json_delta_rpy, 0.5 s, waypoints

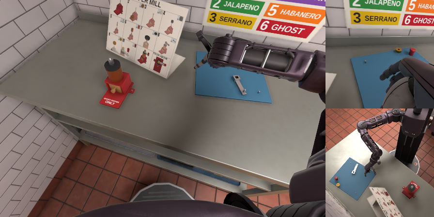R 588 -183 114, 39 36 -85, 59 -80 -7, 47, tips 13 -1 105, 13 80 106, 6 36 62, -9 34 56, -18 33 50. Base. Head -2 57. Camera 121 -5 514, 54 -2 -84, -4 -100 0

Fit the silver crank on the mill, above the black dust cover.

{"arm": {"position": {"x": -34.1, "y": -173.6, "z": -48.3}, "rotation": {"roll": -5.1, "pitch": 0.7, "yaw": -30.7}, "grip": 0.59, "thumb": {"thumb_x": 0.0, "thumb_y": 0.1, "thumb_z": 0.0}, "index": {"index_x": 0.0, "index_y": 0.5, "index_z": 0.0}, "middle": {"middle_x": 0.0, "middle_y": 0.1, "middle_z": -0.5}, "ring": {"ring_x": 0.0, "ring_y": -0.1, "ring_z": 0.0}, "little": {"little_x": 0.4, "little_y": 0.0, "little_z": -0.4}}}
